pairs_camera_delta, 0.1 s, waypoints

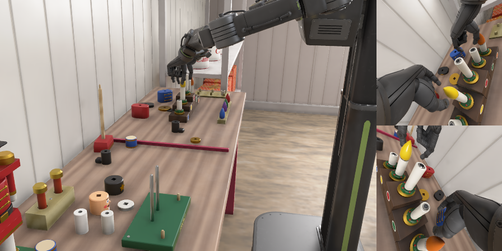R -18 -203 1718, -2 94 34, -95 9 -30, 20, tips 4 18 103, 13 65 105, 5 36 62, -8 34 55, -18 32 50. L -42 -185 1548, -1 94 34, 75 24 -62, 21, tips 11 -16 104, 13 -64 105, 5 -36 62, -9 -34 55, -18 -33 50. Base. Camera 507, 1 -94 -34

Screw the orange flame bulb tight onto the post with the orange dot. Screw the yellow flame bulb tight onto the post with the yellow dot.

R: position x=+20 y=-4 z=-2 rotation rx=-0.1 ry=+0.3 rz=-0.4 grip=+2 thumb thumb_x=+7 thumb_y=-3 thumb_z=+1 index index_x=+0 index_y=+0 index_z=+0 middle middle_x=+0 middle_y=+0 middle_z=+0 ring ring_x=+0 ring_y=+1 ring_z=+0 little little_x=+0 little_y=+0 little_z=-1 | L: position x=+16 y=-5 z=-4 grip=+1 thumb thumb_x=+1 thumb_y=+2 thumb_z=+1 index index_x=+0 index_y=+1 index_z=+0 middle middle_x=+0 middle_y=+0 middle_z=+1 ring ring_x=+0 ring_y=+0 ring_z=-1 little little_x=+0 little_y=+0 little_z=+0 | base forward=+0 left=+0 turn_left=+0.0
